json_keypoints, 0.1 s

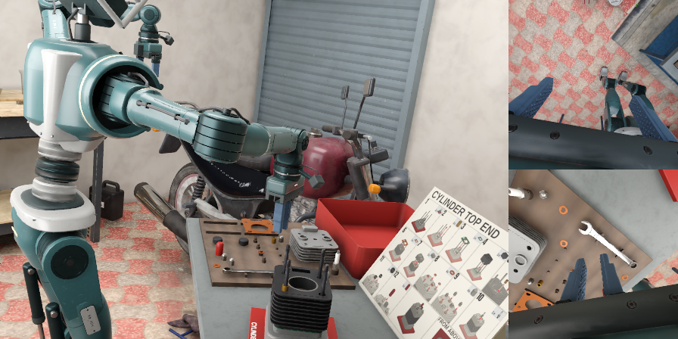R 385 -410 138, 0 -1 -100, -89 -45 0, 21. L 356 348 372, 0 0 -100, 0 -100 0, 110. Base. Camera -396 -1345 592, 57 78 -26, 82 -56 12
{"right": {"points": [384.3, -408.8, 257.9, 402.8, -400.3, 137.9, 366.3, -418.8, 137.9]}, "left": {"points": [356.2, 347.9, 491.6, 356.3, 283.0, 371.6, 356.1, 413.0, 371.7]}, "base": [0.0, 0.0, 0.000]}

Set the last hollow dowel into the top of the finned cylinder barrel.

{"right": {"points": [416.2, -364.6, 237.9, 432.7, -352.7, 117.9, 400.4, -377.8, 117.9]}, "left": {"points": [356.2, 348.1, 491.6, 356.3, 283.1, 371.6, 356.1, 413.1, 371.6]}, "base": [-0.1, -0.1, 0.000]}
